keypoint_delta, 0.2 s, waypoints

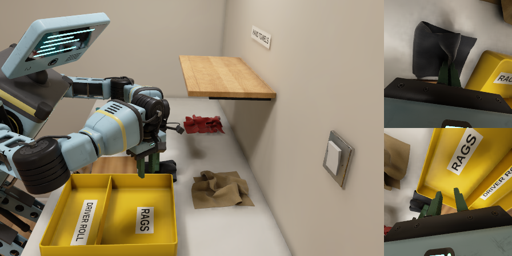R -107 543 908, -1 100 10, -69 6 -72, 29. L -93 627 1080, 2 99 -14, 11 -14 -98, 3. Base. Camera 661, 2 40 92, 100 -5 0

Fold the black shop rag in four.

R500500500 L501506500499500501500500492 B500500500
